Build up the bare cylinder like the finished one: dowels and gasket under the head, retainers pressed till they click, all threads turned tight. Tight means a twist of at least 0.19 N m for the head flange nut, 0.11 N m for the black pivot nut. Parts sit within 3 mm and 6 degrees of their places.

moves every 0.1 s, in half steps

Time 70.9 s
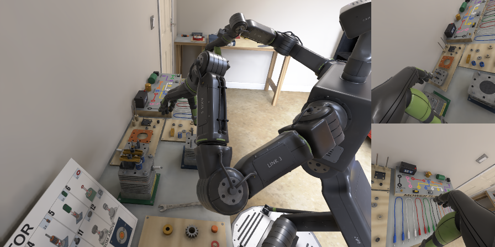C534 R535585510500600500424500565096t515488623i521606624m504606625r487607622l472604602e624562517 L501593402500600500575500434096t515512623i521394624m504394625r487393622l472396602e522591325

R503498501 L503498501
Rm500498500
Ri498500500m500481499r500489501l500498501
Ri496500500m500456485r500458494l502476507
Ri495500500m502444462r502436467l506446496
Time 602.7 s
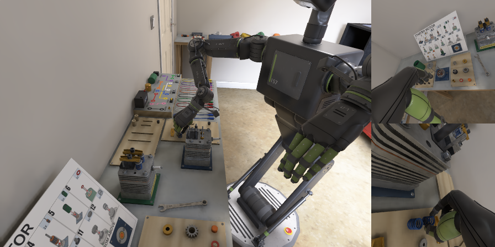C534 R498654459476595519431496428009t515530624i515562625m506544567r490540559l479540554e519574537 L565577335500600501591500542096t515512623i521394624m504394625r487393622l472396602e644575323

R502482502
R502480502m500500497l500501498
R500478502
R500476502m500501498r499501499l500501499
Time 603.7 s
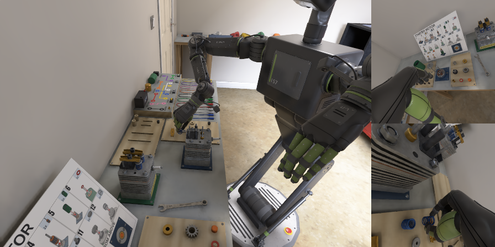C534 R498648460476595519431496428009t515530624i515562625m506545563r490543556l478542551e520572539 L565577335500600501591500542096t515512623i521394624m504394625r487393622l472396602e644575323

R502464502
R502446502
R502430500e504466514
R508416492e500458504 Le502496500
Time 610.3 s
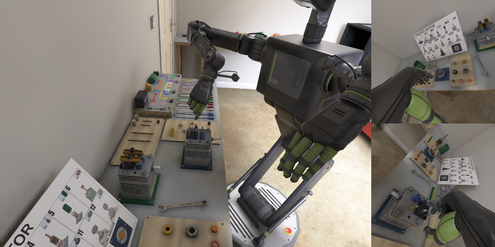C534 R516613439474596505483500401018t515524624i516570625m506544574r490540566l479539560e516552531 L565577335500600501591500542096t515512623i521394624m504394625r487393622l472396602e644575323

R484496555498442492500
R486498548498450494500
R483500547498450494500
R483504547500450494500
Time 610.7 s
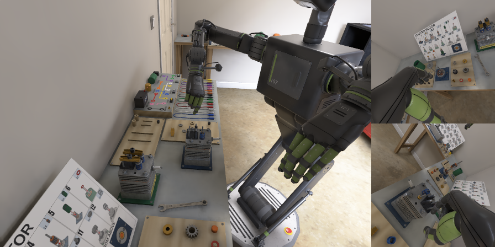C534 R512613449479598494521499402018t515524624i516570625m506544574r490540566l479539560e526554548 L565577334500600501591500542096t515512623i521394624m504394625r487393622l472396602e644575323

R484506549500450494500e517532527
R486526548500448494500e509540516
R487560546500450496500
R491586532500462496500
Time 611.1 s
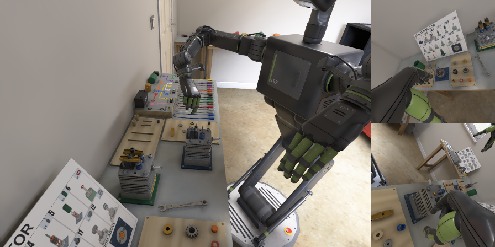C534 R508622459486598487554497416018t515524624i516570625m506544574r490540566l479539560e528561552 L565577335500600501591500542096t515512623i521394624m504394625r487393622l472396602e644575323

R495600516500480498500
R500598504
R502588502e487522482
R502568502e489516484
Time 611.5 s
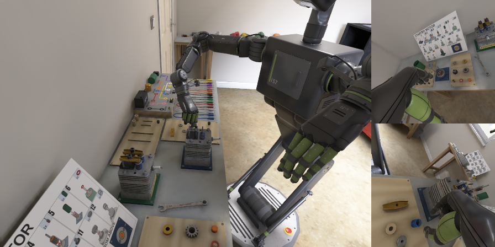C534 R508643459488598487559497419018t515524624i516570625m506544574r490540566l479539560e525568548 L565577335500600501591500542096t515512623i521394624m504394625r487393622l472396602e644575323

R502548500
R502526500
hold
R500500502
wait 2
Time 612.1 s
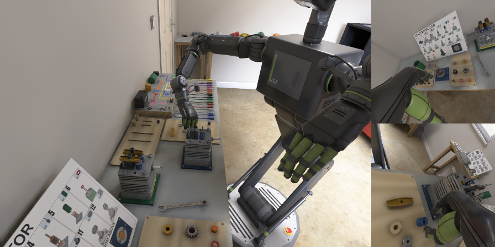C534 R508648459487598487559497419018t515524624i516570625m506544574r490540566l479539560e524570546 L565577335500600501591500542096t515512623i521394624m504394625r487393622l472396602e644575323

hold
hold
R504498500
hold
R502498500
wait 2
R500506502
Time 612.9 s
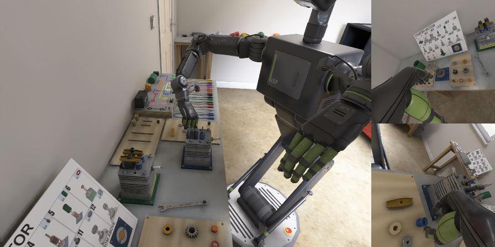C534 R508648459487598487559497419018t515524624i516570625m506544574r490540566l479539560e524570546 L565577335500600501591500542096t515512623i521394624m504394625r487393622l472396602e644575323

R500516504
R500520502
R500518500
R502516500
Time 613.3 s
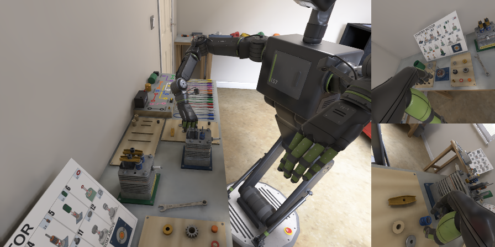C534 R508652459487598487558497419018t515524624i516570625m506544574r490540566l479539560e524572545 L565577335500600501591500542096t515512623i521394624m504394625r487393622l472396602e644575323

R502514502
R502508502
hold
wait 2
Rt500504500i500496500
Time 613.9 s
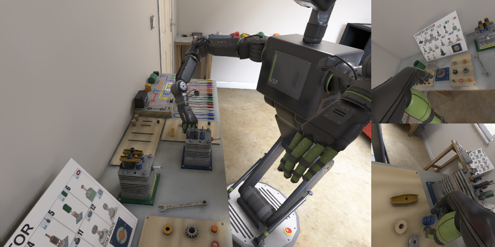C534 R508655459487598487559497419018t515524624i516570625m506544574r490540566l479539560e524573545 L565577335500600501591500542096t515512623i521394624m504394625r487393622l472396602e644575323

hold
Rt500504500i500496500
Rt500504500i500496500
Rt500504500i500496500
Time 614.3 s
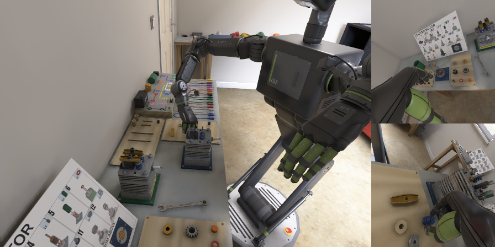C534 R508655459487598487559497419010t515529624i516565625m506544574r490540566l479539560e524573545 L565577335500600501591500542096t515512623i521394624m504394625r487393622l472396602e644575323

Ri500496500
Rt500501500i500499500
Rt500505498i500495498m500500499r500500499l500500499
Rt501508498i501492498m500500497r500500497l501500497
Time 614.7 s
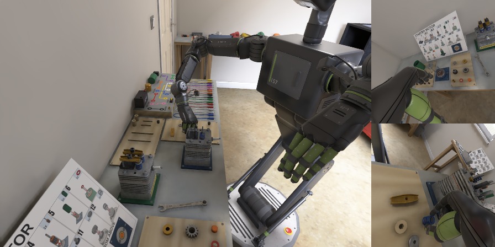C534 R508655459487598487559497419009t515530624i515563625m507544573r490540565l479539559e524573545 L565577335500600501591500542096t515512623i521394624m504394625r487393622l472396602e644575323

Ri501492498
Ri501492498m500500497r500500497
Rt501508498m500500497r500500497l501500497
Rm500500497
Rm500500497r500500497
Rm500500497r500500497l500500498
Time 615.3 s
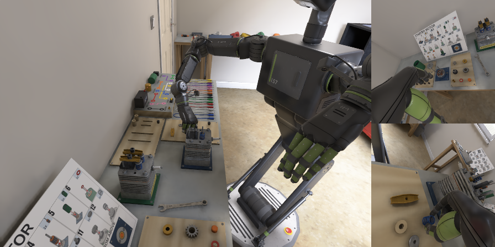C534 R508655459487598487558497419008t515530624i515562625m507544568r490540560l480539555e524573545 L565577335500600501591500542096t515512623i521394624m504394625r487393622l472396602e644575323

R500496500
R500490500t500508498m500500497r500501498l500501498
R502484502
R502482502
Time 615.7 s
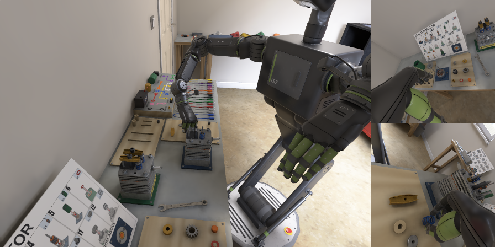C534 R508653459487598487558497419008t515530624i515562625m507544565r491541558l479540552e524573545 L565577335500600501591500542096t515512623i521394624m504394625r487393622l472396602e644575323

R502478500t501508498m500501498r499501499l500501499
R500476500
R500480502
Rr500501499l500501499
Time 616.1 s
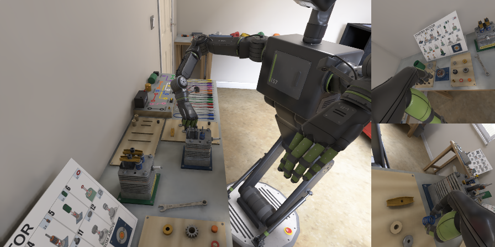C534 R508649459487598487559497419009t515530624i515562625m507545563r490541557l479541552e524571546 L565577335500600501591500542096t515512623i521394624m504394625r487393622l472396602e644575323

hold
hold
R502484500
R504470498
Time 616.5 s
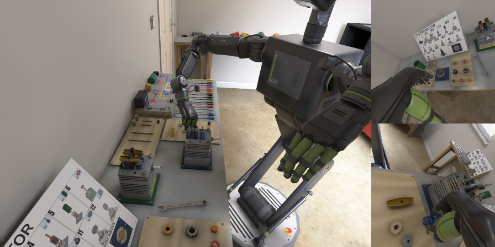C534 R508648459487598487559497419009t515530624i515562625m507545563r490542556l478542551e525571547 L565577335500600501591500542096t515512623i521394624m504394625r487393622l472396602e644575323

R506456492
R510446486e496478496
R515436470500498500500e490474488
R523434455502496500500e481472477
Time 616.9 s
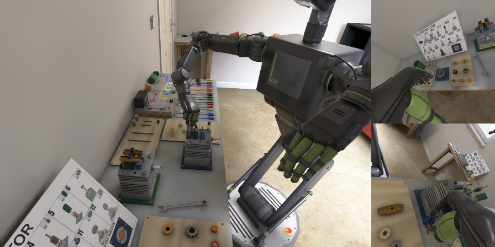C534 R510637456487598487559497419009t515530624i515562625m507545563r490542556l478542551e524566547 L565577335500600501591500542096t515512623i521394624m504394625r487393622l472396602e644575323

R526434445
R528434441502496498500
R530436441502496498500
R530434439502496500500
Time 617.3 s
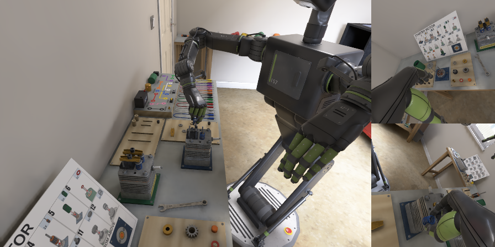C534 R516623443488599488561498421009t515530624i515562625m507545563r490542556l478542551e519561538 L565577334500600501591500542096t515512623i521394624m504394625r487393622l472396602e644575323

R528438443502496500500e476464445
R526446449502496500500
R521468459
R515494472
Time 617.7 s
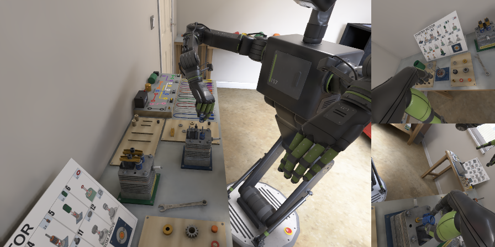C534 R521612432488599490563499423009t515530624i515562625m507545563r490542556l478542551e514554528 L565577334500600501591500542096t515512623i521394624m504394625r487393622l472396602e644575323

R508514486500500500500
R502524498
R500516504
hold
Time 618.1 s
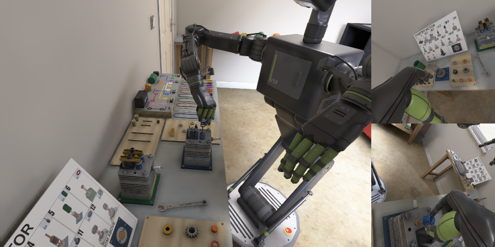C534 R522616429489599490563500423009t515530624i515562625m507545563r490542556l478542551e513556525 L565577334500600501591500542096t515512623i521394624m504394625r487393622l472396602e644575323

hold
hold
R500502502
R500506500502500502500
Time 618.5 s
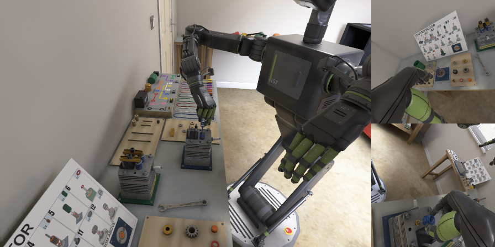C534 R522616429488599490563500423009t515530624i515562625m507545563r490542556l478542551e513556526 L565577334500600501591500542096t515512623i521394624m504394625r487393622l472396602e644575323

R502506502
R502506502
R500510502
R500516502
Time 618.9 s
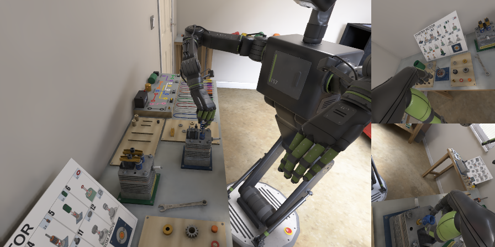C534 R522619429488599491563501423009t515530624i515562625m507545563r490542556l478542551e513556525 L565577334500600501591500542096t515512623i521394624m504394625r487393622l472396602e644575323

R502520504
R502522504
R502522502e498508492
R502522502e498506492
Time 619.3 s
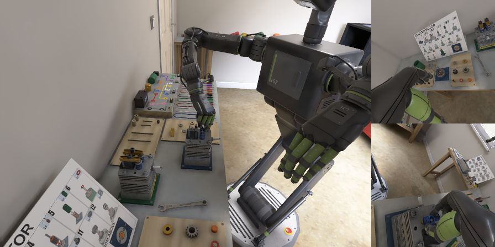C534 R522624429488599491563501423009t515530624i515562625m507545563r490542556l478542551e513559524 L565577334500600501591500542096t515512623i521394624m504394625r487393622l472396602e644575323

R500516502e498506494
R500510502 Le500500500
hold
R502502504
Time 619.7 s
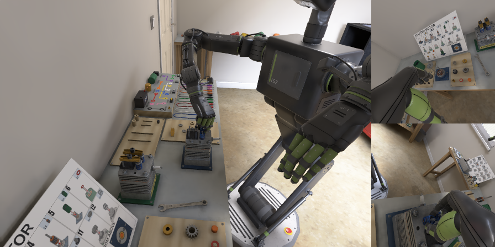C534 R522626429488599491563501423006t515532624i516561625m507545563r490542556l479542551e513560524 L565577334500600501591500542096t515512623i521394624m504394625r487393622l472396602e644575323

hold
hold
hold
hold
Rt501504499i501496499
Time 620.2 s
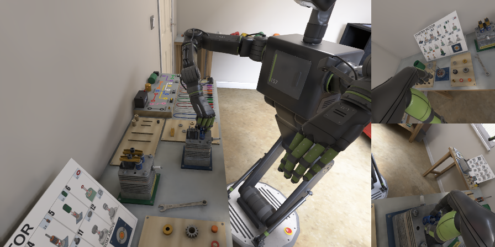C534 R522626429488599491563501423008t515531624i515562625m507545563r490542556l478542551e513560524 L565577334500600501591500542096t515512623i521394624m504394625r487393622l472396602e644575323

Rt500501500i500499500
Rt500499500i500502500
Rt500497500i500504500
hold
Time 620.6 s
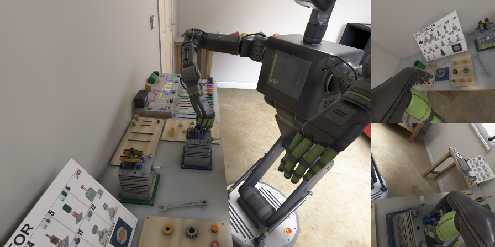C534 R522626429488599491563501423011t515529624i515564625m507545563r490542556l478542551e513560524 L565577334500600501591500542096t515512623i521394624m504394625r487393622l472396602e644575323

hold
Rt500498500i500501500m500499504r500500503l500499503
Ri500501500m500499506r500499504
Ri500501500r500497504l500498506
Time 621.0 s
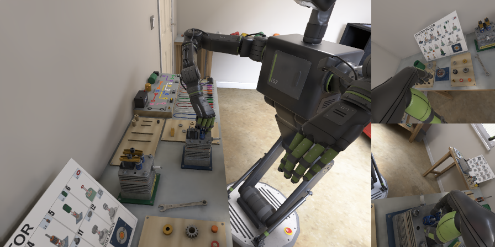C534 R522626429488599491563501423015t515526624i516567625m507544567r490542559l478541553e513560524 L565577334500600501591500542096t515512623i521394624m504394625r487393622l472396602e644575323

Ri500501500m499501504r500499505l500499504
R502490502m499501504l500500503
R502474502m500500502r500500504l500500502
R500464502m500500502r500500502
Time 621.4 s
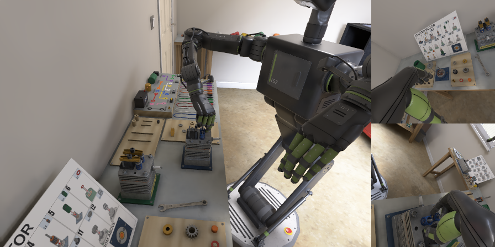C534 R522623429488599491563501423016t515526624i516568625m506544571r490540564l478540558e513559524 L565577334500600501591500542096t515512623i521394624m504394625r487393622l472396602e644575323

R500460502m500500502r500500502e502480502
R502470502500498498500l501500501e502480502
Rm500500502r500500501e500492498
R502496502500500500500i499500500
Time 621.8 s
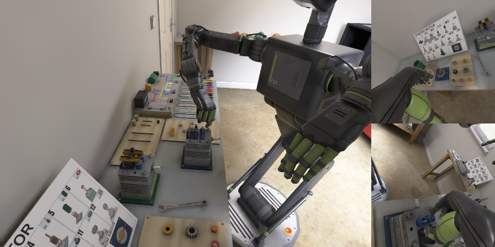C534 R522618429488599491564500423016t515526624i516568625m506544573r490540566l479540559e513556525 L565577334500600501591500542096t515512623i521394624m504394625r487393622l472396602e644576323

Rm500499501l500499501
Rm500499501
Rt500498501i500502501
Rt500491502i500511502
R500498502t500478502i500524502
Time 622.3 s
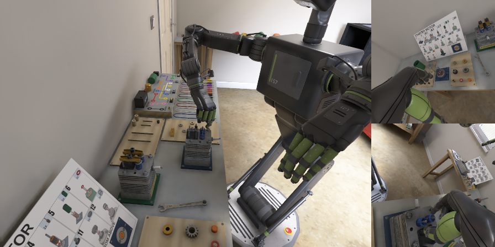C534 R522618429488599491564500423020t515523625i515572626m506543574r490540566l479539560e513556525 L565577334500600501591500542096t515512623i521394624m504394625r487393622l472396602e644575323

Rt500469499i500531498
Rt500471497i500526496
hold
hold
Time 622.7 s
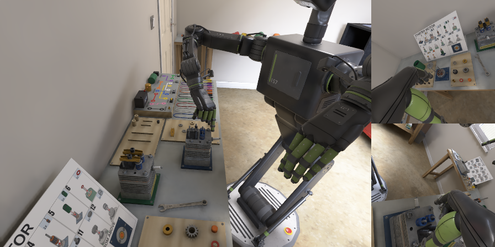C534 R522618429488599491564500423068t515490624i515603625m506543574r490540566l479539560e513556525 L565577334500600501591500542096t515512623i521394624m504394625r487393622l472396602e644575323

hold
hold
R500480506500502500500t500515501i500489502
R496464512500508502500t500516501i500489502
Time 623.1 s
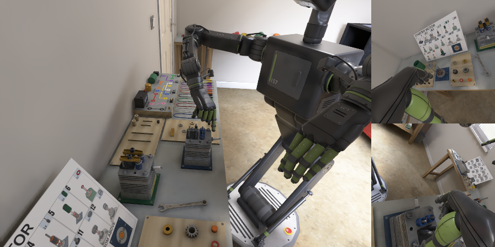C534 R522617430488599491563500423068t515491624i515603624m506543574r490540566l479539560e513555525 L565577334500600501591500542096t515512623i521394624m504394625r487393622l472396602e644575323

R489468532498528506500t500514498i500488501
R478484557498548508500t500509493i500495499
R470506575498562512500t501511485
R467524581498568514500t501510485i500494490
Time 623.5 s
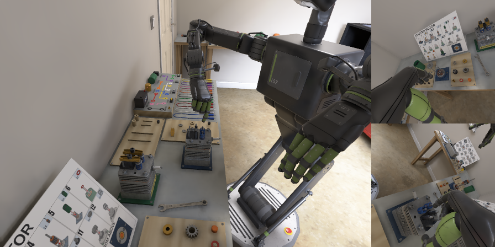C534 R517613440480598495536503407042t515510618i515590626m506543574r490540566l479539560e520552539 L565577334500600501591500542096t515512623i521394624m504394625r487393622l472396602e644575323

R469530579496570514500t501511489i500491485
R466532577496570514500t501510495i501490483
R464532577498572514500i502491489
R464534577498572514500t500503499i501494497
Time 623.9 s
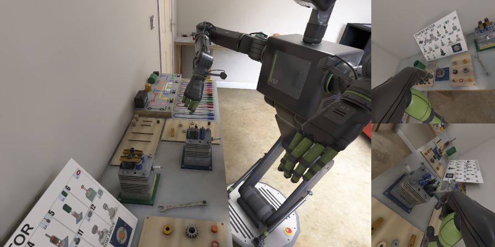C534 R509621458470595507483502401023t517522607i516577608m506543574r490540566l479539560e529558553 L565577335500600501591500542096t515512623i521394624m504394625r487393622l472396602e644575323

R466548573496568514500t500504499m500500499r500500499l500500499
R470566563498558512500t500499500i501496500m500501500r500500501l501500500
R479584541500538508500t500500501e490528490
R489594520500520506500t500499500i500497499m500500501r500500501e477526475
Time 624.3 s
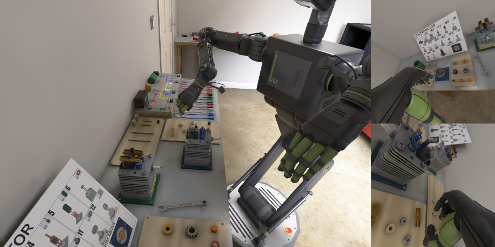C534 R502635471468593518445497417020t517523606i517572608m506544574r490540566l479539559e532565556 L565577335500600501591500542096t515512623i521394624m504394625r487393622l472396602e644575323

R496590508500508504500t500507498i501491497m500500499r500500498l500500499
R500578502t500500499i500499500m500499500r500500499l499500500
R502558502t500499500
R502536502t500497501m500500501r500500501l500500501
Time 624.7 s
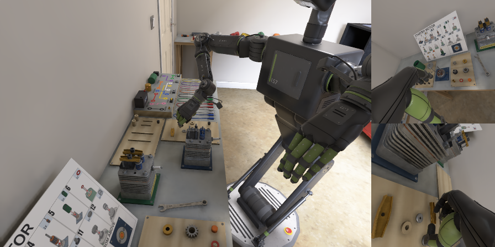C534 R502652472468593519442496419016t517525606i517568607m506543574r490540565l478539559e528571551 L565577335500600501591500542096t515512623i521394624m504394625r487393622l472396602e644575323

R502518500
hold
hold
hold
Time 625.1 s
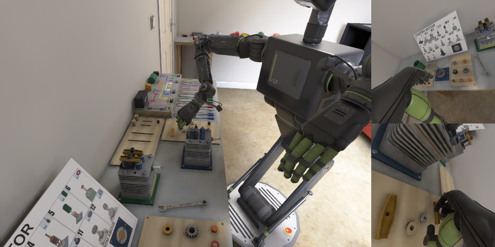C534 R502655472468593519442496419018t517524606i517570608m506544575r490540566l479539560e528572550 L565577335500600501591500542096t515512623i521394624m504394625r487393622l472396602e644575323

R500510502
R500522500
R502526500
R502522500
